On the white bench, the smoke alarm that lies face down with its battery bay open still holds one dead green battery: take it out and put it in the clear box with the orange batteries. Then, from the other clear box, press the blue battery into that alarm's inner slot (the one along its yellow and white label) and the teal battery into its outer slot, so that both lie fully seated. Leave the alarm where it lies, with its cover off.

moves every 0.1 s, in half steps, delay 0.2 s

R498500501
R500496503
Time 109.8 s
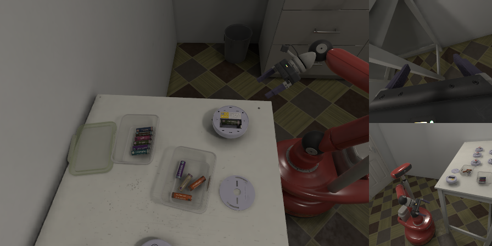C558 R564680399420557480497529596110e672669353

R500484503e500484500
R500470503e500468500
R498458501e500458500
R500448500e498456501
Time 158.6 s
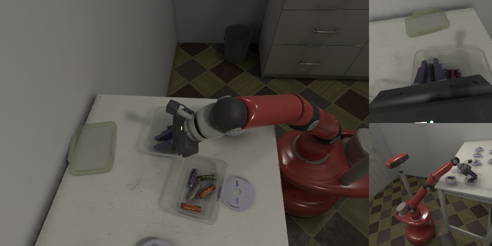C558 R470642321422562506502493600017e581655349

R505504504
R502502503499500498500
R501502502
hold
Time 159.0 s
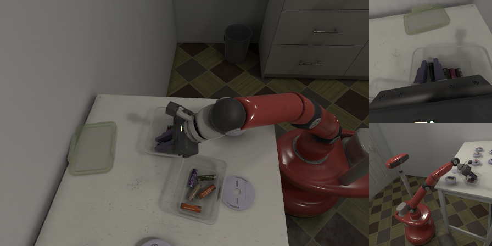C558 R471644321423563506501493600017e582653350

R504498502
R504496502500500500483
hold
hold
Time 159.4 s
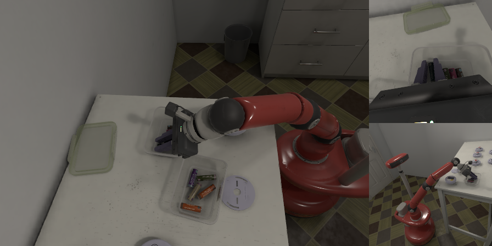C558 R470644321423564505501493600017e582654350

hold
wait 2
R504494502501500502500
R508486501500500503500
R517466502496500508500
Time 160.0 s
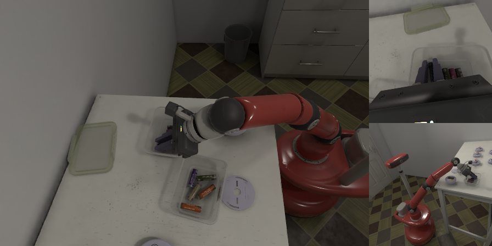C558 R470644321423564506501493600013e581655350

R525452504494500512500
R541442504492504513500
R554444505491512512500
R576458508493526508500
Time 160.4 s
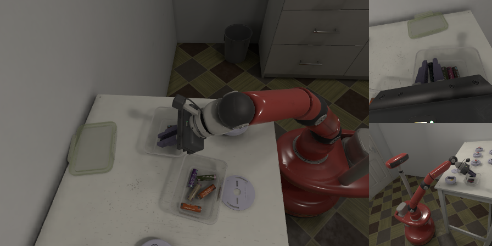C558 R474637321419559504502496600013e585651351

R593478510496538501500
R606488510498544497500
R610496512498548494500
R614500514500552493500
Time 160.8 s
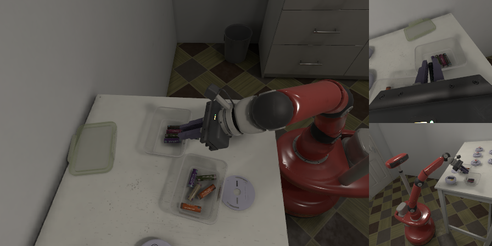C558 R491629322419556519523501597013e599643352

R614504514500554493500
R614510512498554494500
R616516510495554494500
R607524509493552498500
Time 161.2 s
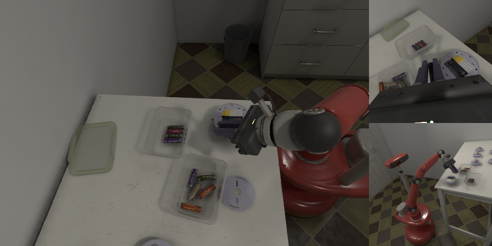C558 R515630324434559546557500582013e609640348

R592532506491546502500
R566540505489538506500
R541546504487528510500
R521542502490518510500
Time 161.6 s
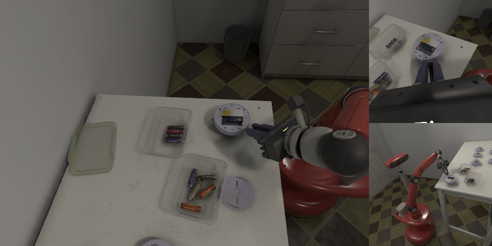C558 R536635325453562562582505557013e615639346

R511532502493508508500
R504520502
R501510502
hold
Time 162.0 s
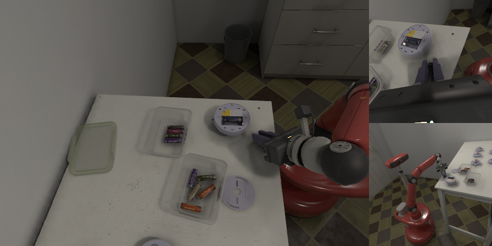C558 R540644326456563564587514547013e619637350

R503500500
hold
hold
R502498503500502500510
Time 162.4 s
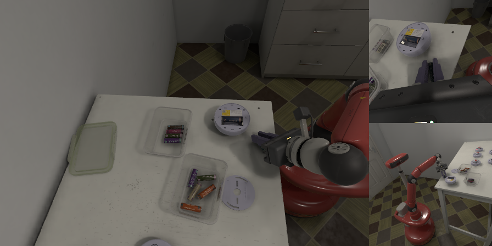C558 R540645325456563564587514547013e619636351

R502498503500502500508
R501500502490498497500
R503500500477494492500
R503500500461492485500
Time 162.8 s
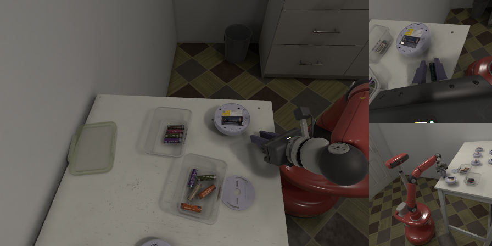C558 R540645325457564563588514546021e619636350

R503500498449490479500
R503500498442488476500
R505498496442488476500
R507498492442490473500
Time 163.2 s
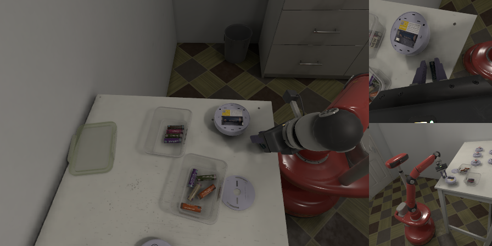C558 R540645325463585537587517547021e619635355

R508498487444490472500
R511498484444490469500
R514498482446488465500
R514498479448488464500
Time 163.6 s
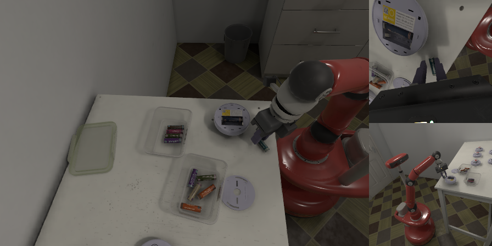C558 R541645323480598495587520545021e617634361

R513496480451488465500
R512494486460492473500
R510496490472494479500
R508502494484496489500
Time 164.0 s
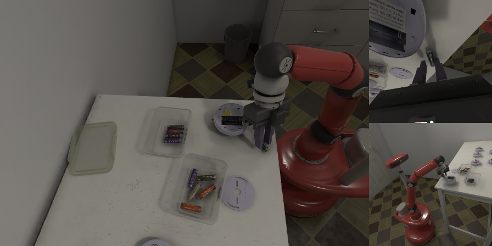C558 R543645319506591459588515546021e612635365

R503508498495498496479
hold
hold
R502500503
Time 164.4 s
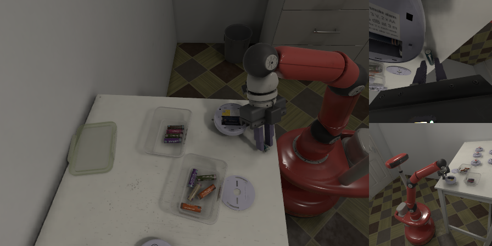C558 R544646317513586450587514547014e611635366

hold
hold
hold
R501492504500502500500
R499484506500506500500
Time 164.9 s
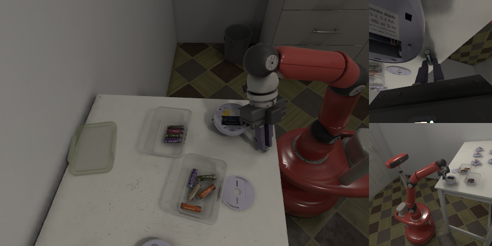C558 R544646317513586450587514547013e612635366

R496470505497518500500
R495462506494530499500
R492456509493546500500
R489456508492560499500
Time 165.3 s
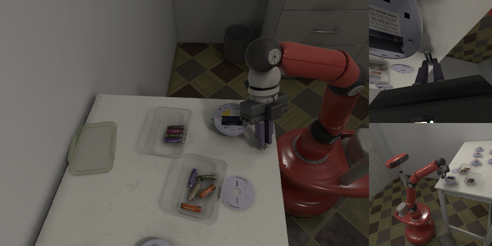C558 R543641318509585448592514538013e611635366

R484462509492566499500
R480470510493568498500
R476480515495568496500
R473488518495566496500
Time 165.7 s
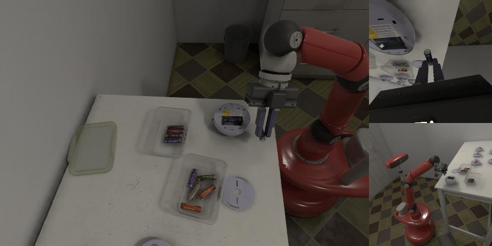C558 R540633320485582445599514494013e618633369

R472494519498566497500
R472496519499568496500
R473496520498568494500
R472498523496568495500
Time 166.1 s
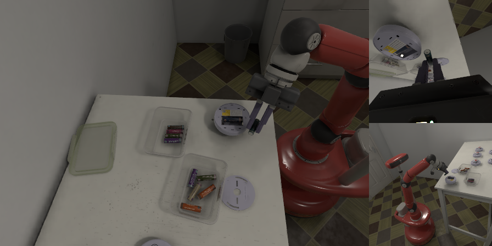C558 R534631323462582456584510447013e624632370

R472498523496568495500
R474498522498568494500
R477500522498564494500
R480504520497562492500
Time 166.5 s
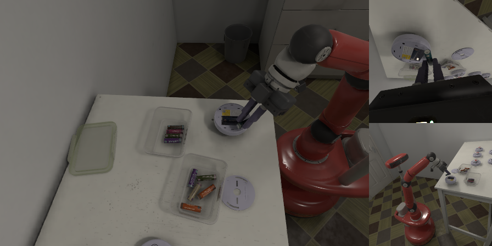C558 R527631328449583478547505412013e624632369

R484506519495556494500
R486508515495548494500
R492506513496536495500e473510470
R494504509498524497500e482508476
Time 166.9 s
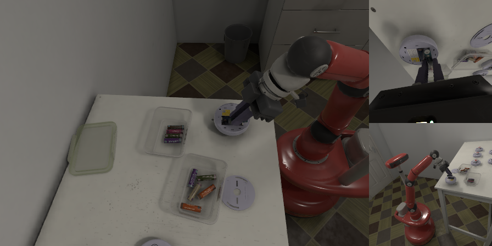C558 R523632332448585499505502400013e617634363

R500500503499510498500
hold
R502498503500500500500
hold
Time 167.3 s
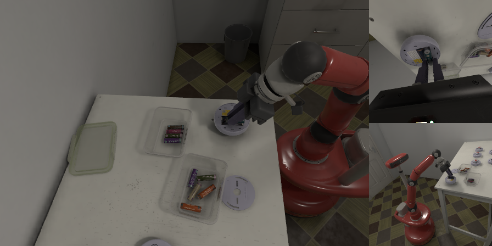C558 R521633333450587505490500400013e613636359

hold
R500502503500498500500
R495506504500494500500
R495508504
R497508502
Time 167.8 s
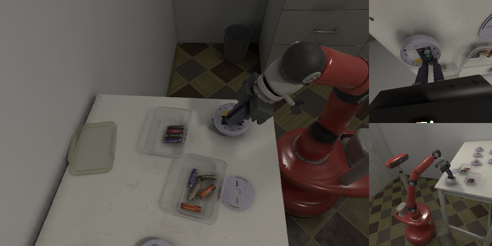C558 R521634333450587505491501400013e613636359

R501508502500498500500
R503506500
hold
R501500502
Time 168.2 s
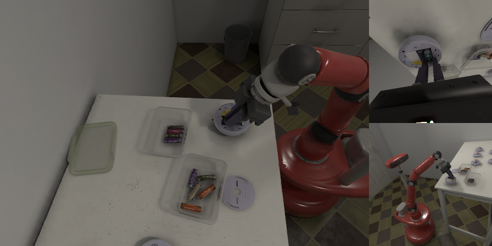C558 R520636333450587504494501400013e614635360

hold
hold
R502498503500500500510
R504498502500500500504
hold
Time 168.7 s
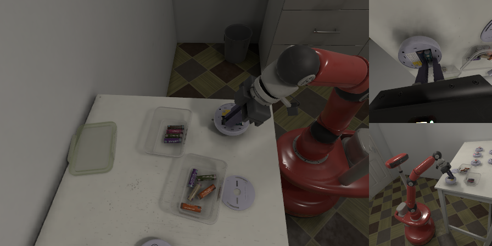C558 R520636333450587504494501400013e615635361

R501496502
R501492502
R501486502
R502480503503496500500
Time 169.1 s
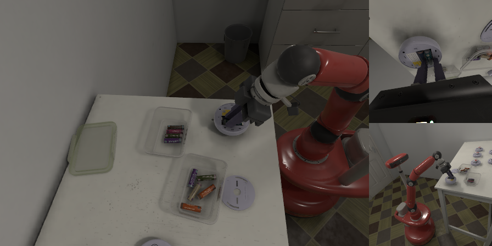C558 R520636333450587504494501400017e615635361

R502478503520468500500
R504478502540438500500
R504480502548422501500
R504482502552416503483
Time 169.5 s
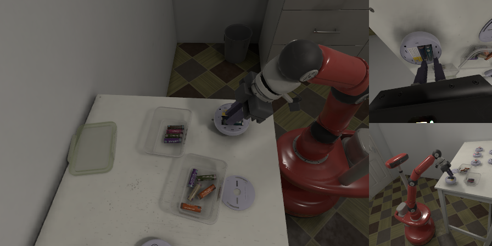C558 R520633333450586504504507400017e612636359

R502484503555416506500
R504486502557416509500
R504488502560418513500
R504490502564420515500
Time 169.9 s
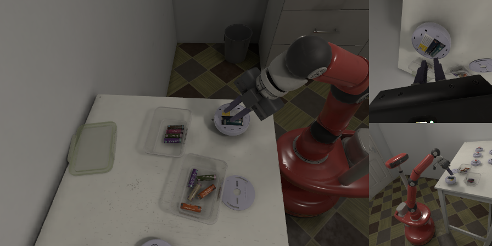C558 R521629333445583506557542430017e613636360

R504492502568424517500
R504496502569426518500
R504500502574430522500
R504502505576434525500
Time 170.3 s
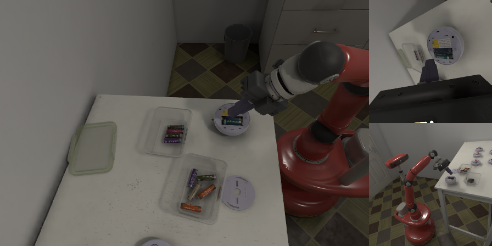C558 R521627334434574507574567498000e622633365

R504504502582440526500
R502506503587444529500
R504510502591450531500
R505512504589460535500
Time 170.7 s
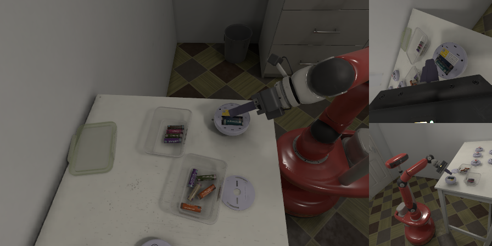C558 R521628334418557509547557568000e635631373

R502514503570476540500
R501514502546488541500
R503508500523494528500
hold
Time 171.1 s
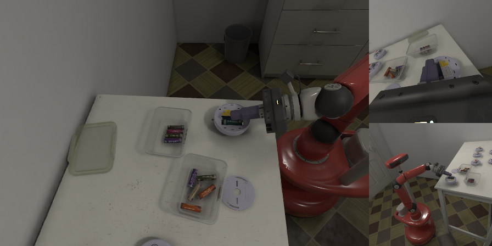C558 R522631334404527510513509599000e645632381

hold
hold
hold
hold
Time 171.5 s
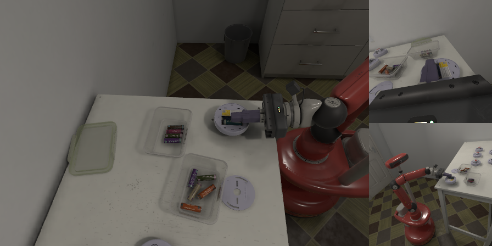C558 R522632334401514510510499600000e648632382

R500498503
hold
R500500503
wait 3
R501504502
R500508503
R498512501
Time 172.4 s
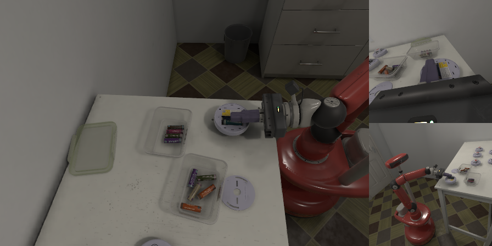C558 R522632334402514510510500599000e648632381

R500516503
R501520502e495500506
R500522500499500496500
R498520501498498491500
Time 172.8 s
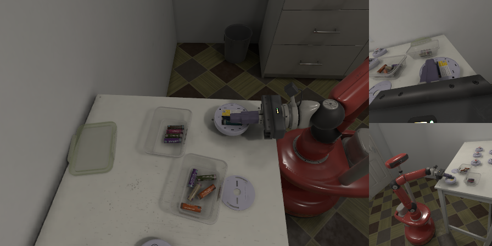C558 R521634334401514510510500600000e648632381

R498520501500500487500
R500510500500500487500
R502502499500500487500
R507494500500500483500
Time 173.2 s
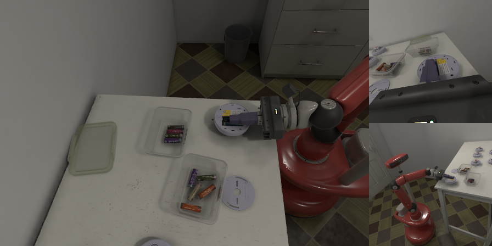C558 R521636334402517509510500600000e647632382

R514486499497500480500
R518486501498500477500
R518492501499500478500
R513502500499500486500
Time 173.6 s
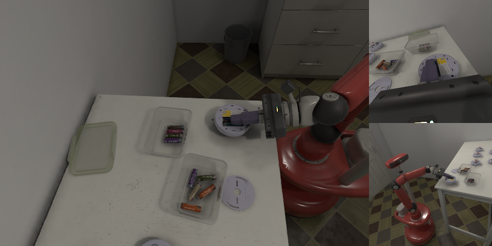C558 R523635334404528509510500600000e646632382

R504508502499500496500
R501512502
R501514502
R500512503
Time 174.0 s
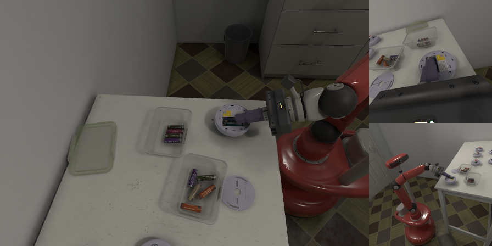C558 R525635333408538509510500600000e645632382

R498514501
R498516501
hold
hold
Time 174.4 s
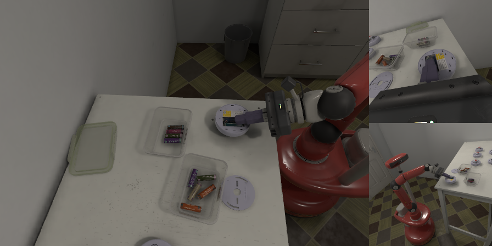C558 R525636333407536509509500600000e646632383

R498504501
R497492502501500494540
R493476500500500493540
R484464499497502490540
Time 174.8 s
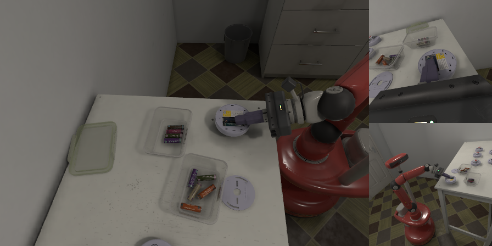C558 R525636333407536509509500600000e646632382

R468476494496506481530
R453492491497506472500
R444504489496506468500
R444506489496506468500
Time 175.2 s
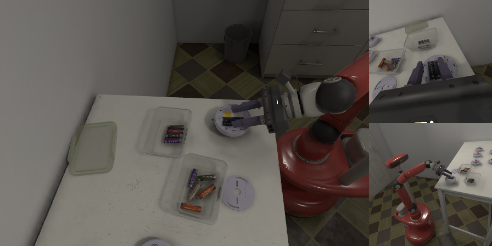C558 R522631333411545510511500599045e639631377

R446510491495506471500
R451516495496504475500
R456526501497502482500
R462532506499502488500
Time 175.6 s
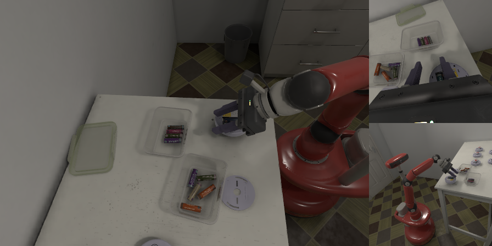C558 R509633330425565512516500599046e620634363

R464536509500502493500
R468536507498500494500
R475528506499500496500
R484518505
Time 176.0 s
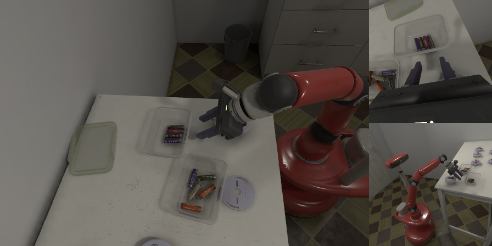C558 R500640330432573512517500599046e609637358

R494506502500500500500
R500500503
hold
hold
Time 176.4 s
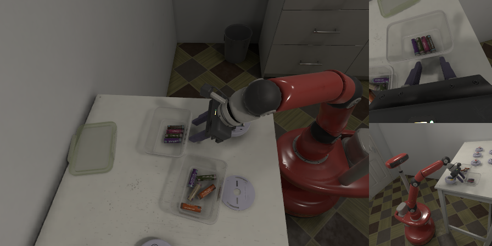C558 R496644331434574512517499599046e606639357

hold
hold
R503498500
R504498499
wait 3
R500498503
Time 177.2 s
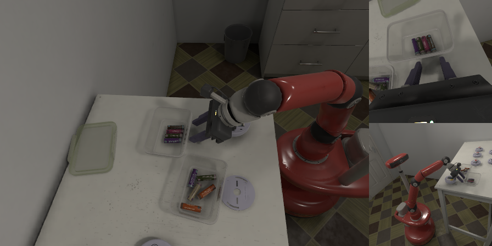C558 R496644331434574512517500599046e606639357

R495498504
R491498502
R490498500
R488498501
R488498501
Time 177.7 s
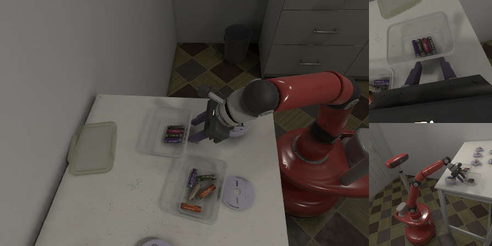C558 R494644331434574512517499599046e605639357

R487498502500498500500
R487498502
R486498501500498503500
R483498498500496503500
